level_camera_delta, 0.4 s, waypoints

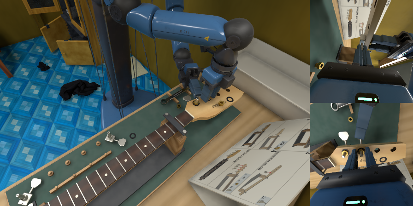R 208 441 392, 0 100 0, 83 0 56, 26. L 187 481 432, 17 0 -99, 0 -100 0, 4. Base. Camera 605, 4 78 62, 100 -6 0

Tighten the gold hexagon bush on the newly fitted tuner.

R500501500499393499500 L500500501501500500496 B500500500
